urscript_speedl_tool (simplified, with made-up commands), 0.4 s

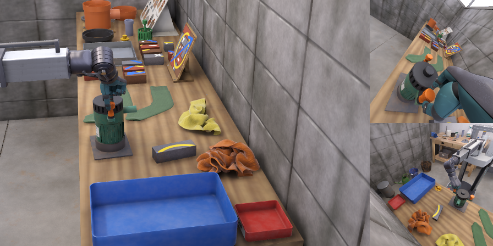R -248 775 1633, -1 100 0, 14 0 99, 11, tips 15 25 122, 15 69 123, 7 33 70, -8 28 65, -17 31 57. Base. Camera 990, 1 46 89, 100 -1 0

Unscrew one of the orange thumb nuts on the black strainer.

speedl(in_tool([0.000, -0.001, 0.002, 0.02, 0.00, 2.00]), a=5)
rq_move(204)
set_thumb([0.000, -0.007, 0.000])
set_index([-0.001, 0.015, 0.000])
set_middle([-0.001, 0.006, 0.026])
set_ring([-0.002, 0.004, 0.022])
set_little([-0.001, 0.002, 0.022])
set_base([0.000, 0.000, 0.000])
